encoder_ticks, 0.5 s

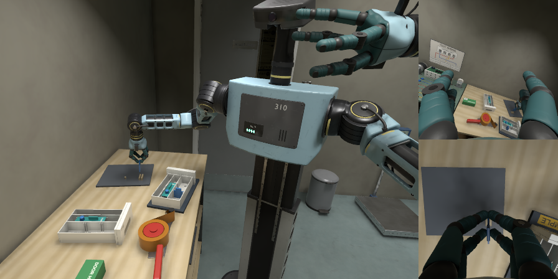R joints -49 30 62 99 -140 93 6, 75 -656 120, -20 -17 -97, -66 75 0, 0, tips 19 -7 130, 19 6 131, -19 9 131, -19 -9 131. L joints 57 46 5 128 -80 73 -57, 380 136 691, 48 -87 -7, -80 -47 38, 112, tips 19 66 131, 19 -66 131, -19 -66 131, -19 66 131. Torso joints 861. Base. Camera 800 223 679, -78 -50 -37, -55 83 4
1485,2392,2751,3176,461,3103,2117,0,19,-7,130,19,6,131,-19,9,131,-19,-9,131,2701,2567,2101,3507,1142,2879,1400,112,19,66,131,19,-66,131,-19,-66,131,-19,66,131,861,0,0,2048

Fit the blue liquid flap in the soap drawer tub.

1453,2439,2675,3280,486,3039,1926,0,19,-5,130,19,3,129,-19,5,129,-19,-5,129,2700,2567,2101,3507,1141,2879,1400,112,19,66,131,19,-66,131,-19,-66,131,-19,66,131,861,0,0,2048
